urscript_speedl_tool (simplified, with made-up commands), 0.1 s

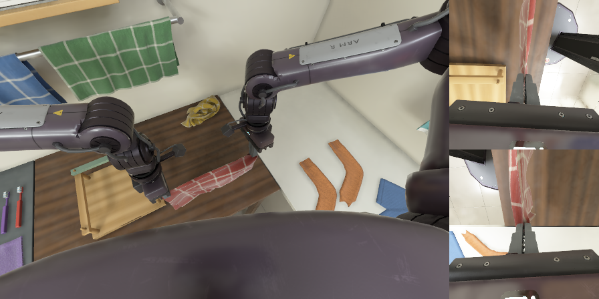R 95 525 290, 6 99 -13, -46 14 88, 2. L -171 524 153, 7 99 -11, 46 -13 -88, 2. Base. Head -8 60. Camera 1505, 0 87 50, 100 0 0

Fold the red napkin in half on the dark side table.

right: speedl(in_tool([0.002, -0.018, 0.026, 0.04, 0.01, 0.00]), a=5)
right: rq_move(249)
left: speedl(in_tool([0.006, 0.020, 0.026, -0.07, -0.01, 0.04]), a=5)
left: rq_move(248)
set_base([0.000, 0.000, 0.00])
set_head([0.00, 0.00])
